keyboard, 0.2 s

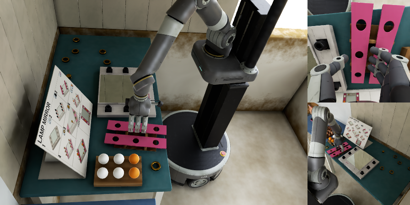R 36 1020 808, 0 100 0, -4 0 -100, 60, tips 0 -43 176, 30 40 178, 0 40 178, -30 41 178. Base. Camera 1923, 8 73 68, 99 -11 0

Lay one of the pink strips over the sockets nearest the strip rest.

> f14
